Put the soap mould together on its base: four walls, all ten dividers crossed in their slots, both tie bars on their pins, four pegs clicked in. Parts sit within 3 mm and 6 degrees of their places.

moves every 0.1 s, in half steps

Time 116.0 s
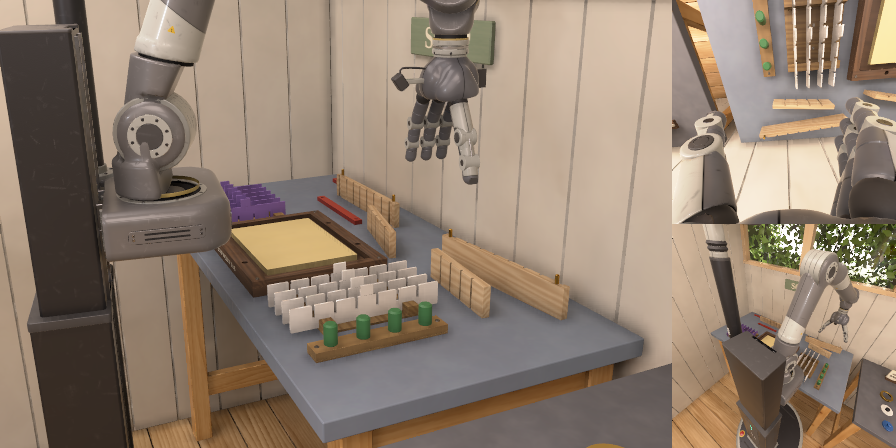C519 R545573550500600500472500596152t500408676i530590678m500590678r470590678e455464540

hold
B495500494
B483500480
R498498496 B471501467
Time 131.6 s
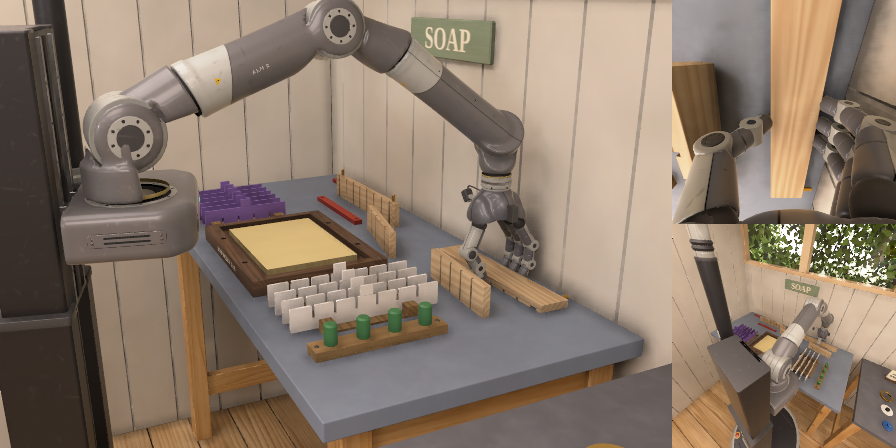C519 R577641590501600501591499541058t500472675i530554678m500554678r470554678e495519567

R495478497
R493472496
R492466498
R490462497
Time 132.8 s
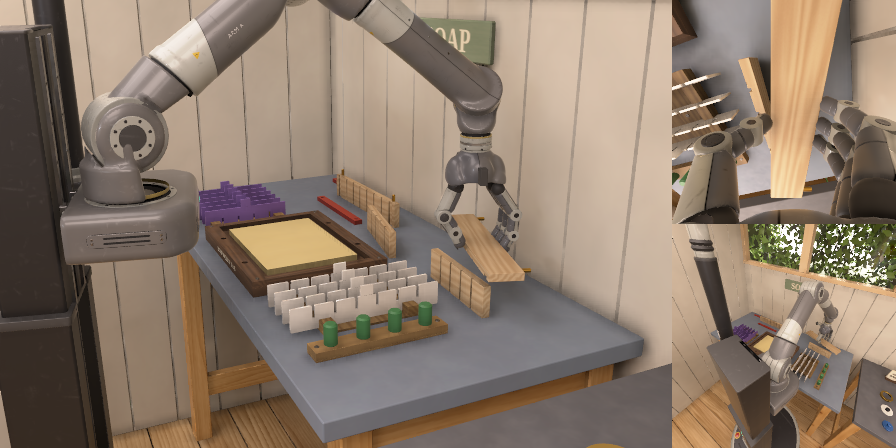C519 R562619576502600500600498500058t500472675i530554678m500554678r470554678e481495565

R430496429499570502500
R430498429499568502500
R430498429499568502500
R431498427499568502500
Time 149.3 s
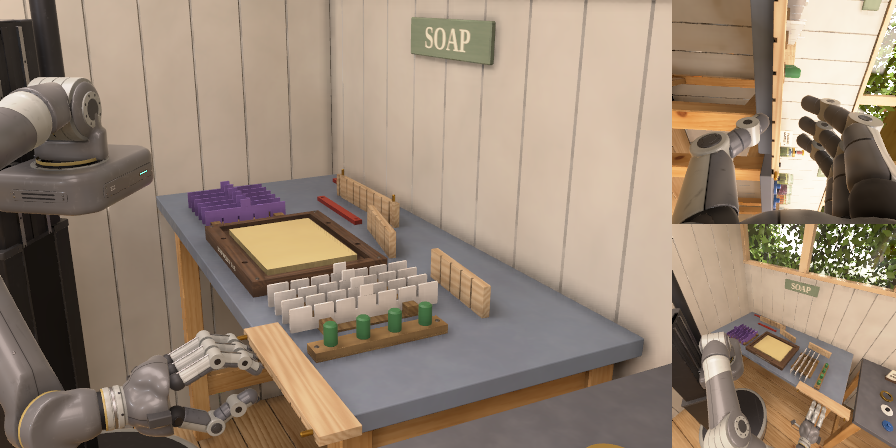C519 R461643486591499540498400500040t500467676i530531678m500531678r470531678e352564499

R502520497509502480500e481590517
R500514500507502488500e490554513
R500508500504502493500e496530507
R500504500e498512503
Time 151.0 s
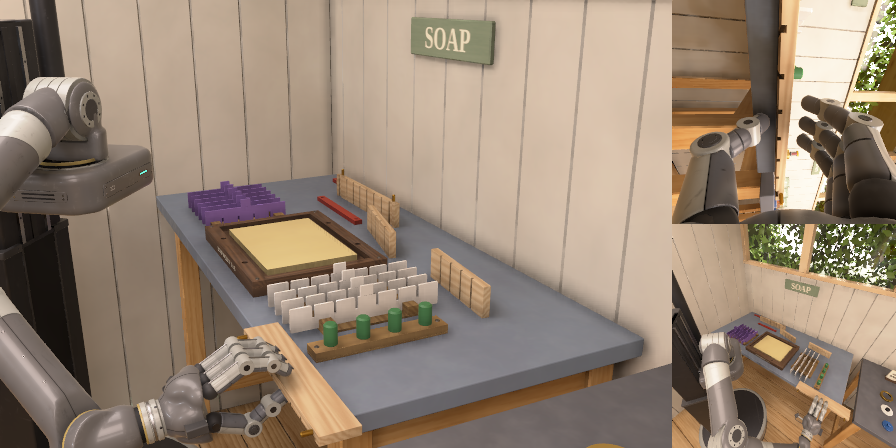C519 R472645490591489539490401496039t500468676i530531678m500531678r470531678e349586504

R502498501t500503500i500496500m500496500r500496500
Rt500504500
Ri500496500m500496500r500496500
Rt500504500i500496500m500496500r500496500
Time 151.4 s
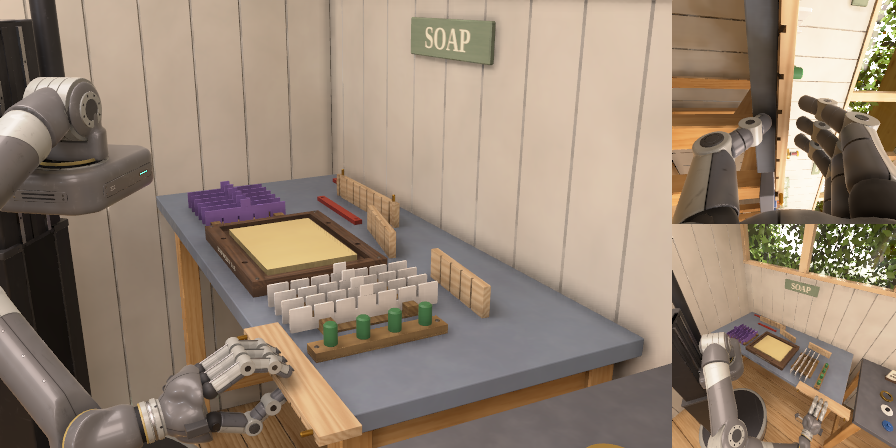C519 R472645490591489539490401496032t500471675i530527678m500527678r470527678e349586504

Rt500504500i500496500m500496500r500496500
Rt500504500i500496500m500496500r500496500
R502500501t500504500i500496500m500496500r500496500
Rt500504500i500496500m500496500r500496500
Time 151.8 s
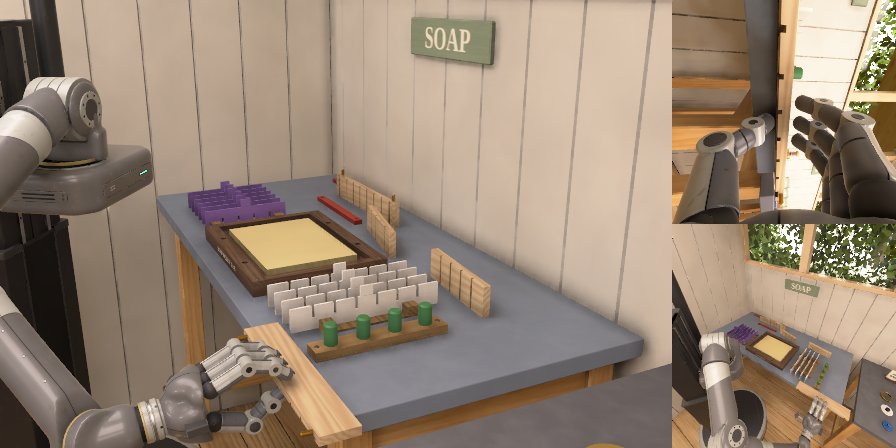C519 R473645490591489539490401496023t500475675i530522678m500522678r470522678e349586504

Rt500504500i500496500m500496500r500496500
Rt500504500i500496500m500496500r500496500
Rt500504500i500496500m500496500r500496500
Rt500504500i500496500m500496500r500496500
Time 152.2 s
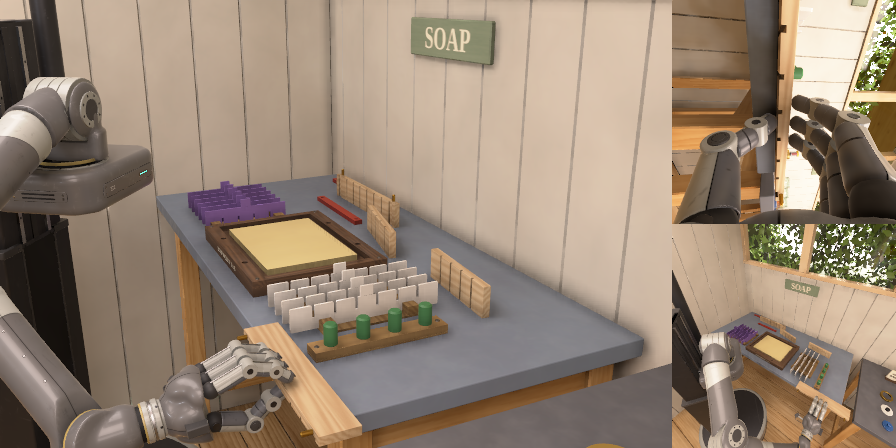C519 R473645490591489539490401496015t500479675i530517678m500517678r470517678e349586504

Rt500499500i500496500m500496500r500496500
Ri500496500m500496500r500496500
Rt500503499i500499500m500499500r500499500
Rt500513496i500496498m500496498r500496498
Rt500521492i500492497m500492497r500492497
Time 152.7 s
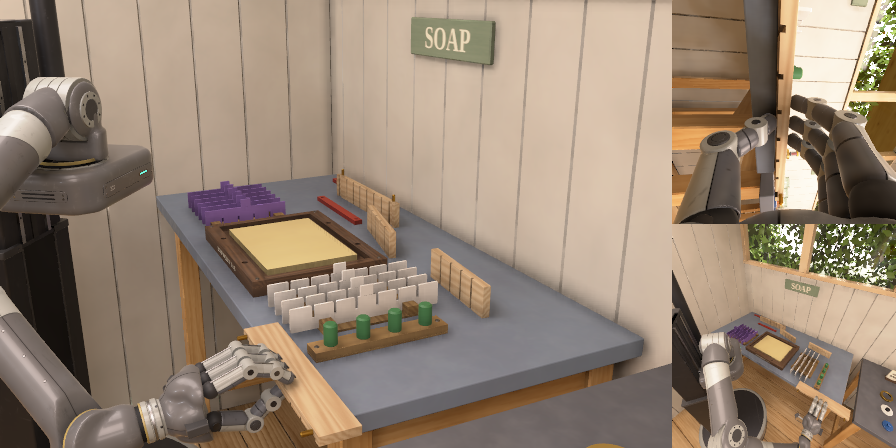C519 R473645490591489539490401496012t500479675i530515678m500515678r470515678e349586504

Rt500522491i500490496m500490496r500490496
R500498500i500489496m500489496r500489496
R500488500
R500480500
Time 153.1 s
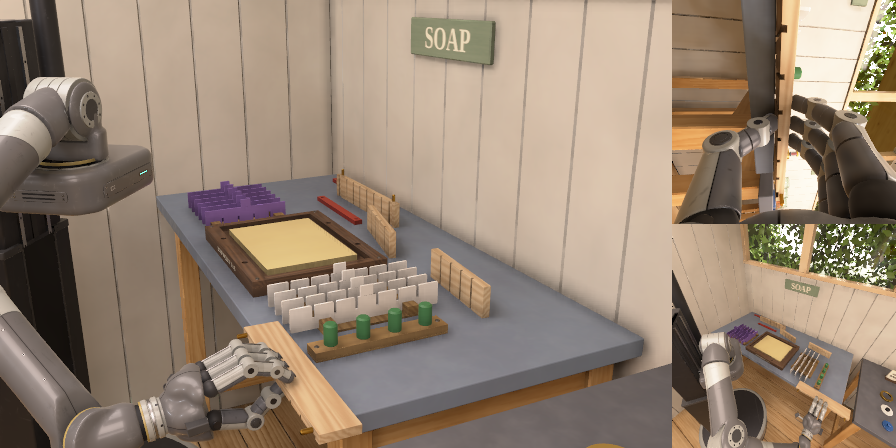C519 R473644490591489539490401496010t500481675i530515678m500515678r470515678e349585504

R500482500497500505500
R502486501494498510500
R500480500491498520500
R499472502488500532500
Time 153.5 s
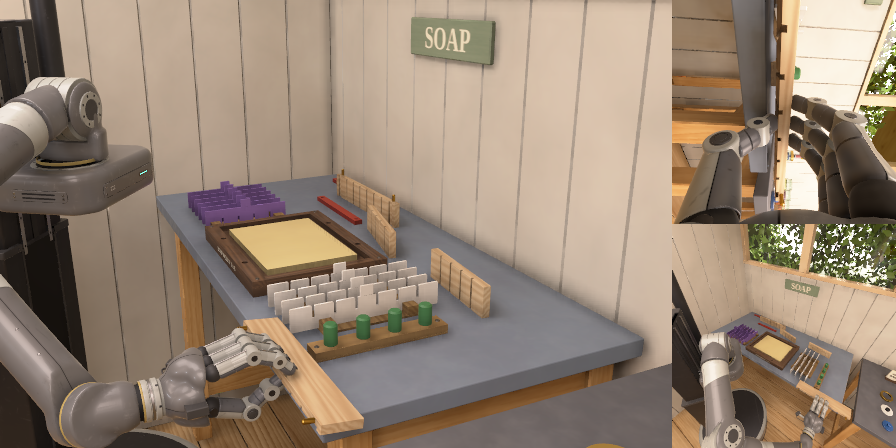C519 R473640490592503540502400501010t500481675i530515678m500515678r470515678e347576502

R497462501482500543500e479376488
R499458502478500550500
R500456500477500551500e503362502
R503458502478498552500e519370511
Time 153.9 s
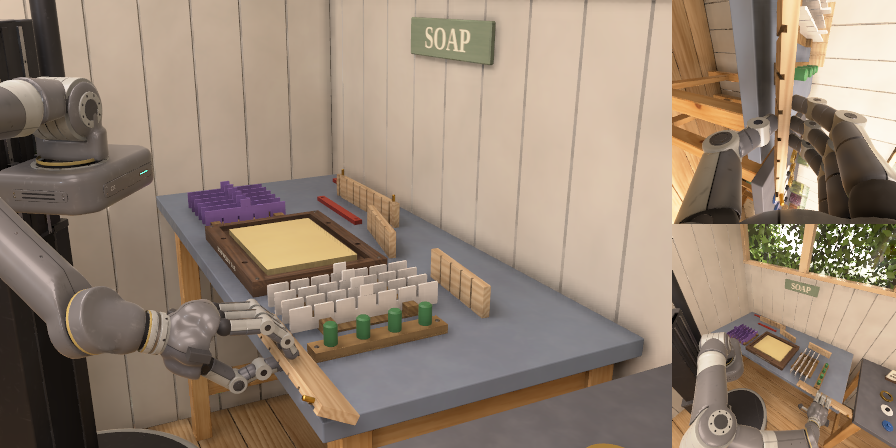C519 R473632491583542536539409517010t500481675i530515678m500515678r470515678e345546501

R502460501479500551500e547362518
R505460503479500548500e572358528
R505462503479498548500e588366540
R506460501479498551500e601374553
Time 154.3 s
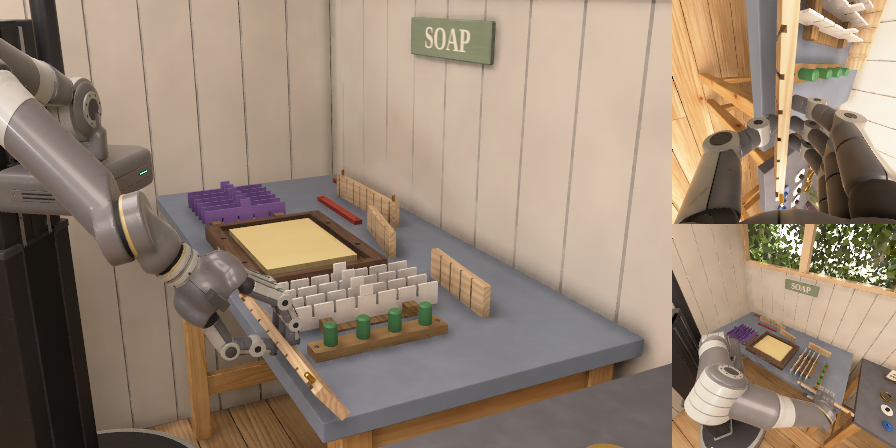C519 R473625491561575527568433530010t500481675i530515678m500515678r470515678e358516507

R506460501478500552500e610388562
R507458504476500556500e611406568
R507460504477500554500e608432566
R506466501479500548500e597454560
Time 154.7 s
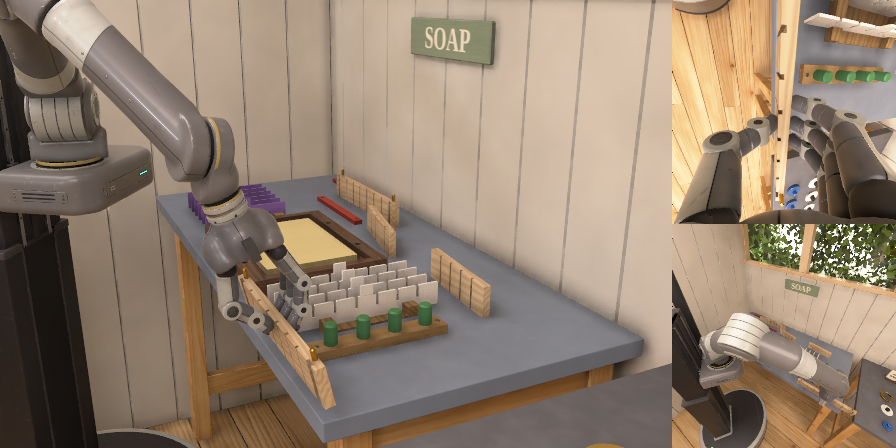C519 R474618491531594514586466537010t500481675i530515678m500515678r470515678e381496521

R503474499484500539500e583470549
R503482499489500526500e562482537
R501488498493500517500e540490526
Re522498513
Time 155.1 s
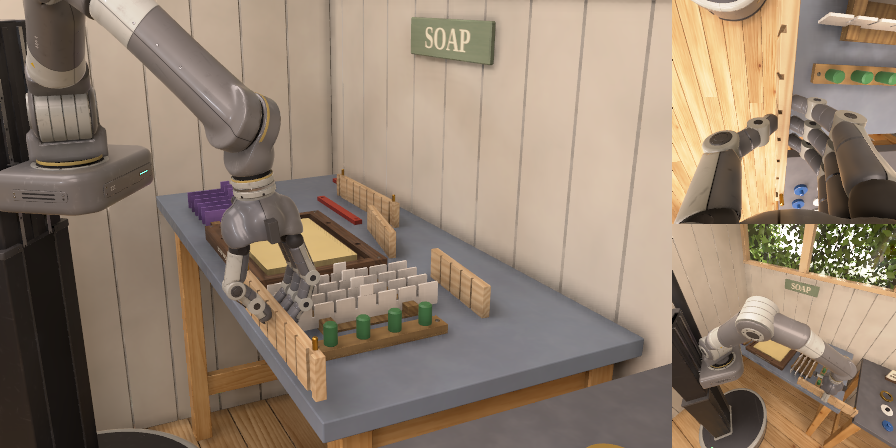C519 R474614491511599505591488540010t500481675i530515678m500515678r470515678e394491529

R500498500
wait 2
Rt500519492
R499498502t500517493i500491496m500491496r500491496
R502496513t500516494i500491497m500491497
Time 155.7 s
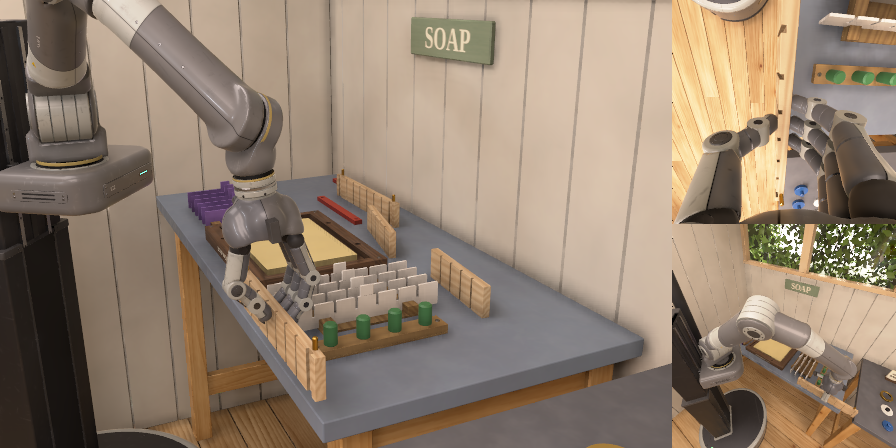C519 R474614491510599504591489540010t500481675i530515678m500515678r470515678e395491530

R503496530t500515494i500492497m500492497r500492497
R507494555t500514494
R511492581
R515488604m500493497r500493497
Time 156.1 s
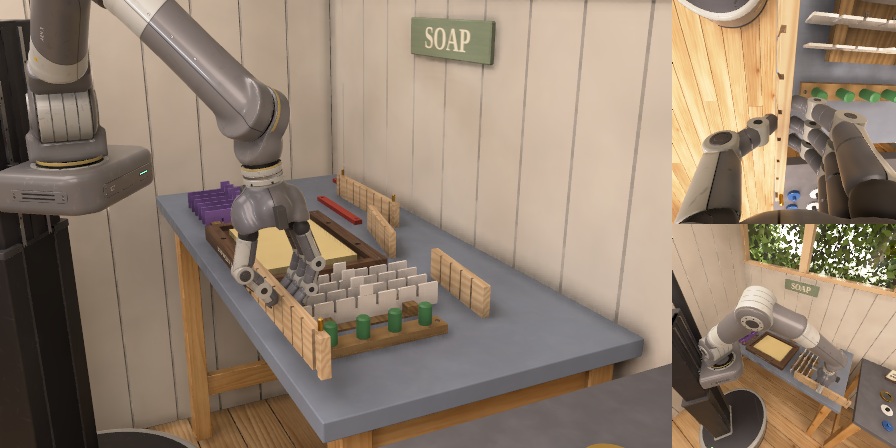C519 R475613502510599504591489540011t500481675i530515678m500515678r470515678e396487535

R518488620t500514495i500493497
R518486627t500513495
R516484626500500500500
R516484626
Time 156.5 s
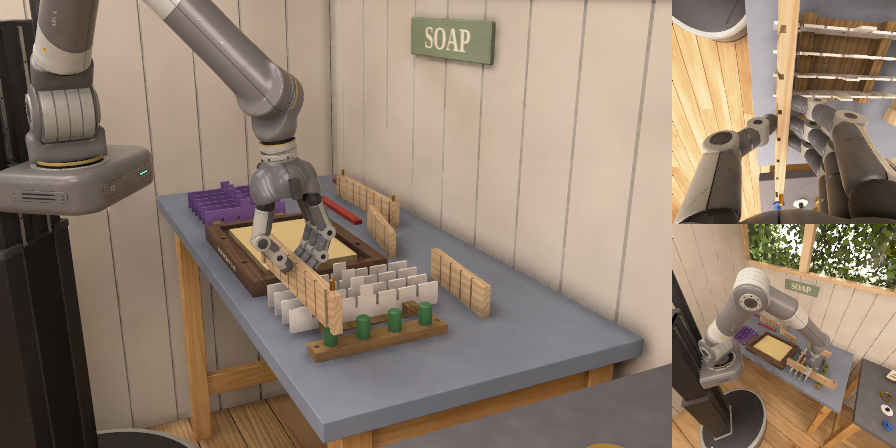C519 R480610533511599503591489540011t500481675i530515678m500515678r470515678e399478548

R517486624500500500500e512476551
R519488625e515480549
R518490627500500500500e519484551
R517492624
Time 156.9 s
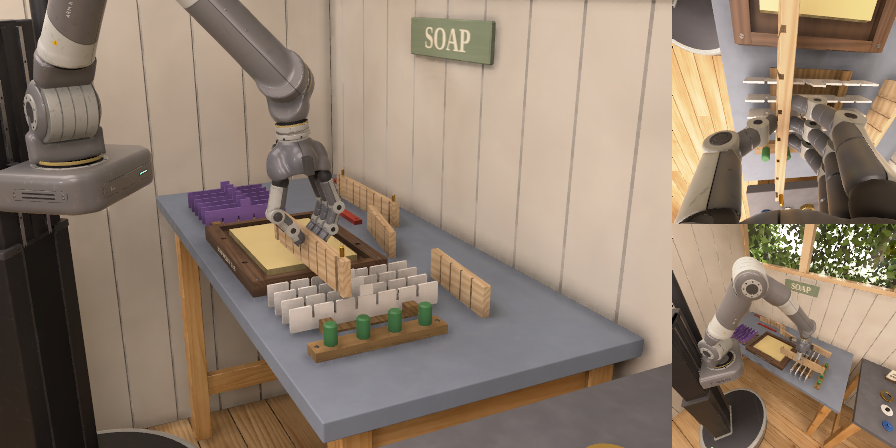C519 R483608558511599503591489539011t500481675i530515678m500515678r470515678e402473560

R516496626
R517496624
R519498625500498500500
R519498625
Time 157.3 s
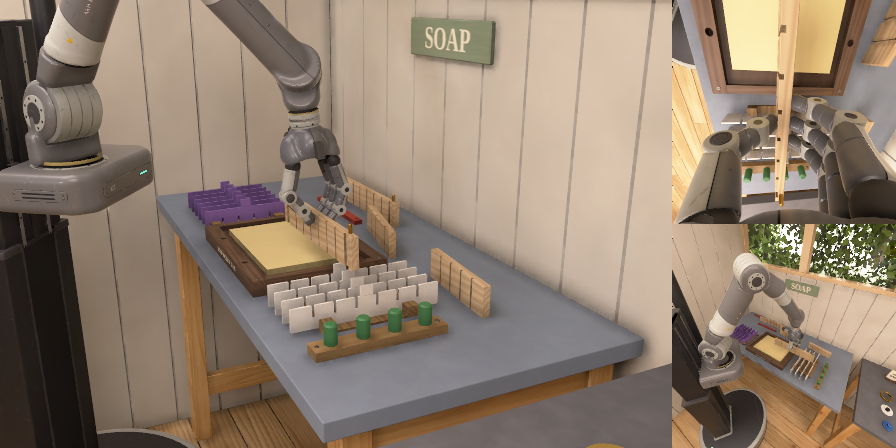C519 R488607590510599502591489540011t500481675i530515678m500515678r470515678e408472571

R518498627
R517498624
R516502626500500500500e535514546
R519510625499500497500e543520549
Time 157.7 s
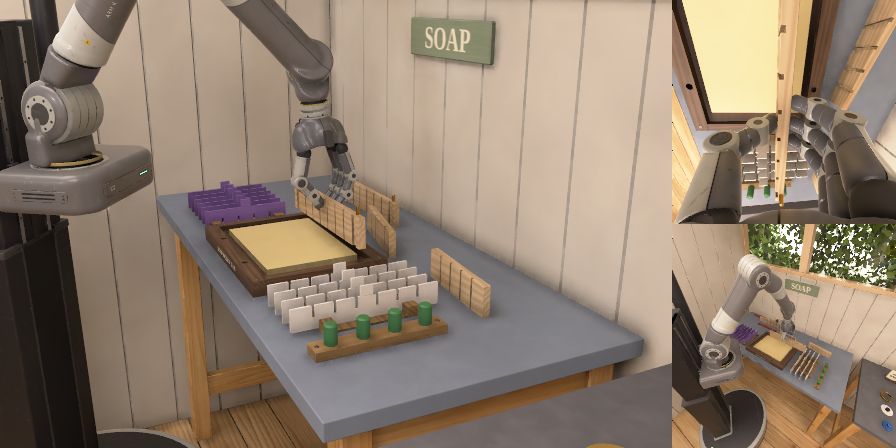C519 R492608618510599502591490540011t500481675i530515678m500515678r470515678e416474582

R517524621e550526553
R513538608e553534552
R513546589
R508538561
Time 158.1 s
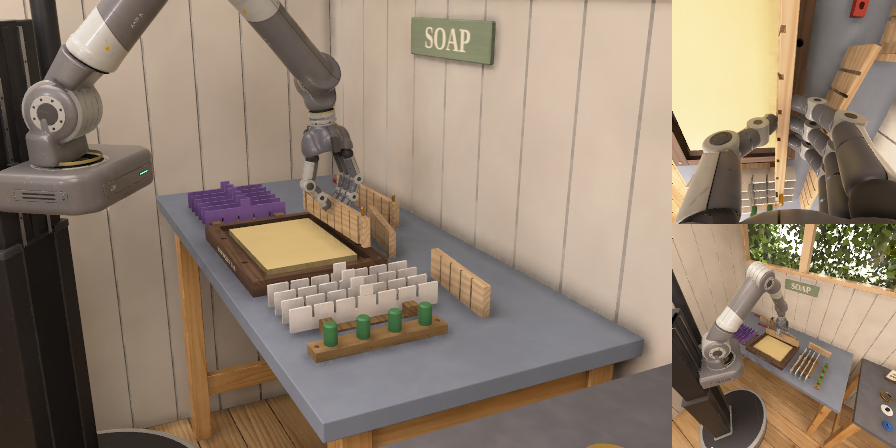C519 R495617640511599501591490540011t500481675i530515678m500515678r470515678e427482594

R505522535
R501508514
hold
R501498498500500500500
